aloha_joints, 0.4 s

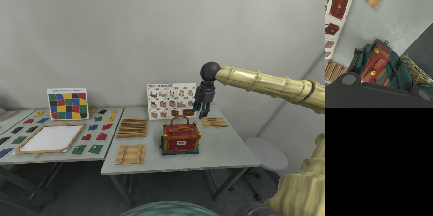R joints 126 73 70 126 -74 -96 135, 552 -360 256, 1 0 -100, -99 -12 -1, 50. Torso joints 602. Base. Camera 135 -23 646, 78 -21 -59, -26 -97 0
[2.199, 1.277, 1.218, 2.193, -1.290, -1.673, 2.350, 0.45, 0.602, 0.000, 0.000, 0.000]

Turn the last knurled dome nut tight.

[2.254, 1.335, 1.275, 2.136, -1.244, -1.800, 2.267, 0.45, 0.603, 0.000, 0.000, 0.001]
